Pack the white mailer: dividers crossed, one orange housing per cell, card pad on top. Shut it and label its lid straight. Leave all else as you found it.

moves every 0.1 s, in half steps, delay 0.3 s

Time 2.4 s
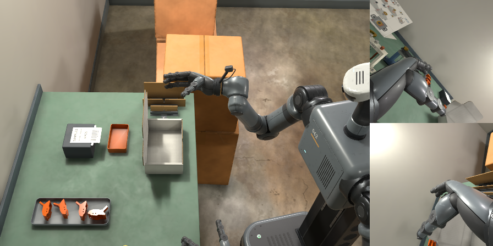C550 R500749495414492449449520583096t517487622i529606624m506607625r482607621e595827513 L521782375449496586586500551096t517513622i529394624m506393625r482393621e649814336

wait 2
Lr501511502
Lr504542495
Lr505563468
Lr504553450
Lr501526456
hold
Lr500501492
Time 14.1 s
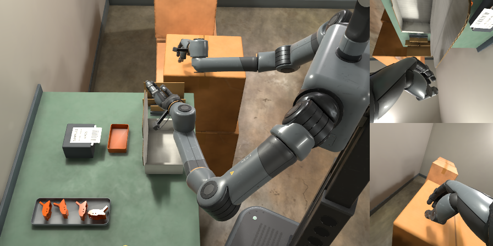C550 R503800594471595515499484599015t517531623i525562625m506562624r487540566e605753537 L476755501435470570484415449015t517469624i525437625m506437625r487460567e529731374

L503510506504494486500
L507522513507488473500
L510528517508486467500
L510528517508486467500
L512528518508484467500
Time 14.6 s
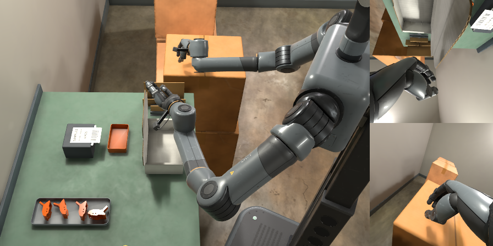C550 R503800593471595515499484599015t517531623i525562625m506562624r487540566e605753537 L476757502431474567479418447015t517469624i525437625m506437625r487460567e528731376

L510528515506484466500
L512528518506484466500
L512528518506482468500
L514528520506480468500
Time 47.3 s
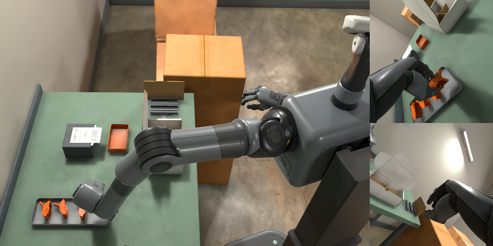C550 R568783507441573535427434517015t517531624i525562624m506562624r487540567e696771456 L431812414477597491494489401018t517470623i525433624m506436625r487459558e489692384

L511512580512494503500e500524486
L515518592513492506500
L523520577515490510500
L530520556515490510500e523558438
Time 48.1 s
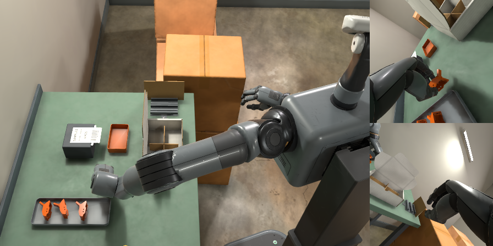C550 R568783508441573535427434517015t517531624i525562624m506562624r487540567e696771456 L438818438471596503503504400018t517470623i525434624m506436625r486457556e494710368

L544502481503486512500
L556502482499486510500
L579496479493482511500
L595486477488480513500
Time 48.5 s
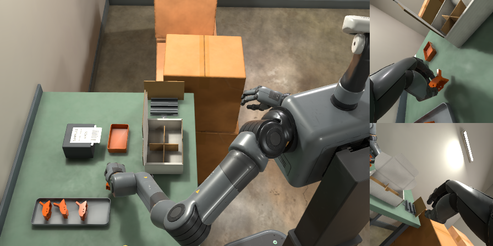C550 R568783507441573535427434517015t517531624i525562624m506562624r487540567e696771456 L447819438463593504510508401018t517470623i525434624m506436625r486457556e517735351

L602476486486482513500e635548496
L600466504485488508500e606528502
L590456526487496505500e572518506
L573452549492504501500e527514509
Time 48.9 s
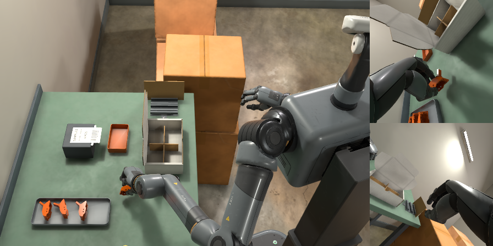C550 R568783507441573535427434517015t517531624i525562624m506562624r487540567e696771456 L464817433455589493523504403018t517470623i525434624m506436625r486457556e547749347

L550456572496512498500e477514511
L526462590501520494500e431518520
L509472600503524488500e404522533
L496488604502524484500e392524548
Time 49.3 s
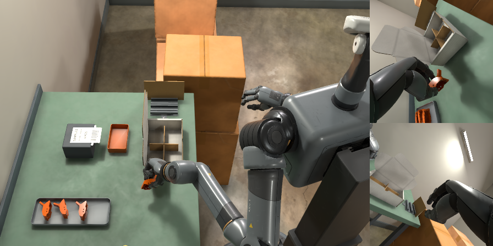C550 R568783507441573535427434517015t517531624i525562624m506562624r487540567e696771456 L482807440452587486524497403018t517470623i525434624m506436625r486457556e554753349

L486504605500524480500e386522563
L479518590498520480500
L481526560498514484500
L486526533499508490500
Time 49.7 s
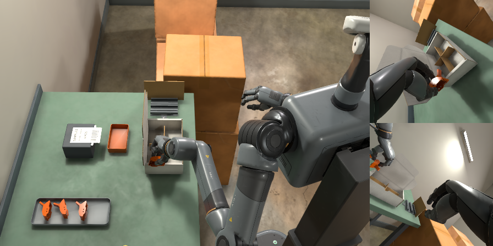C550 R568783507441573535427434517015t517531624i525562624m506562624r487540567e696771456 L483802462458591494507497400018t517470623i525434624m506436625r486457556e532758360

L494516513501504494500
L499508506
hold
hold
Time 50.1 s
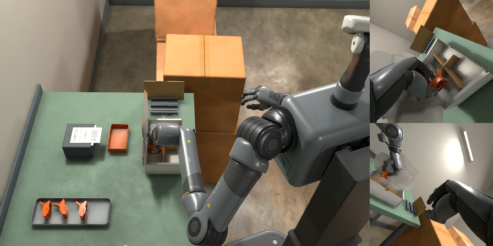C550 R568783508441573535427434517015t517531624i525562624m506562624r487540567e696771456 L480808474468595496497495400018t517470623i525434624m506436625r486457556e522760368

hold
L498514498504504502500
L496528498505506505500
L498538498
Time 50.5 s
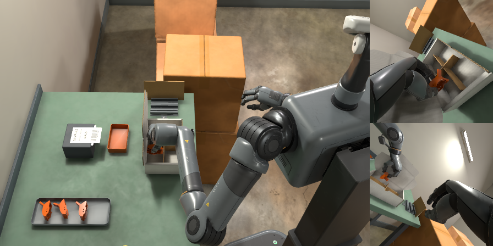C550 R568783507441573535427434517015t517531624i525562624m506562624r487540567e696771456 L480808474468595496497495400018t517470623i525434624m506436625r486457556e522760368

L500542500502500500500
L500542500
L500538500
L500530500
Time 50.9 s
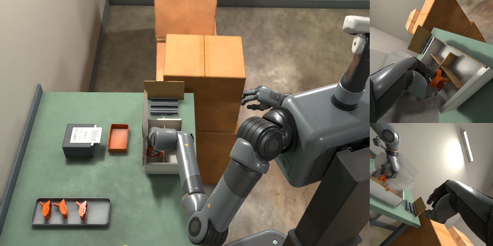C550 R568783507441573535427434517015t517531624i525562624m506562624r487540567e696771456 L480815474466594499494497400018t517470623i525434624m506436625r486457556e524761368

L500524500t500493498i500504499m500505498
L500514500t500498500i500501500m500502500
Lt500501500i500499500m500499500
Li500498500m500499500
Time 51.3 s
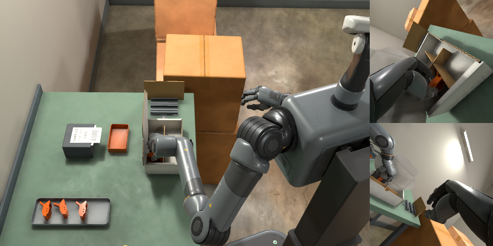C550 R568783507441573535427434517015t517531624i525562624m506562624r487540567e696771456 L480823474467594500495498400018t517470623i525434624m506436625r486457556e526763369

Lt500501500i500497500m500498500
Lt500502500i500497500m500498500
Lt500505500i500496500m500494499r500501502
Li500498500m500495499r500501505
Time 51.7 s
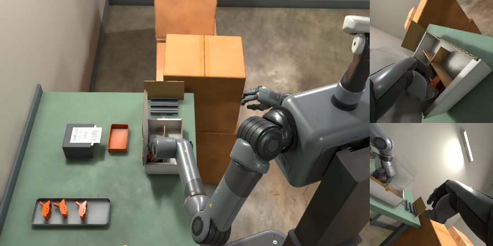C550 R568783507441573535427434517015t517531624i525562624m506562624r487540567e696771456 L479824474467594500495498400022t516472624i525432624m506435625r486457556e526763369

Lr500503506
Li500501500m500499500r500502506
Lr500501505
Lr500500504
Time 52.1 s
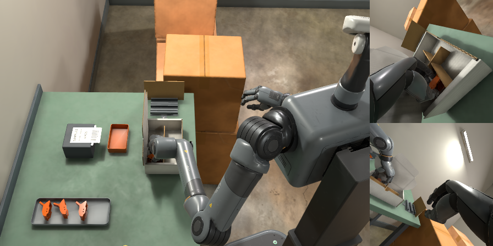C550 R568783507441573535427434517015t517531624i525562624m506562624r487540567e696771456 L479824474467594500495498400030t516476624i526429624m506429625r487458560e526763369

hold
hold
L504480500
L508460499
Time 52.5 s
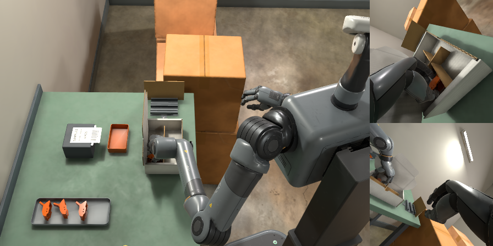C550 R568783507441573535427434517015t517531624i525562624m506562624r487540567e696771456 L479824474467594500495498400031t516477624i526430624m506429625r487460566e526763369

L508458499500494504500
L508466497499484506500
L511468493499476508500
L514468485499470512500t501503500i500497500m500498500
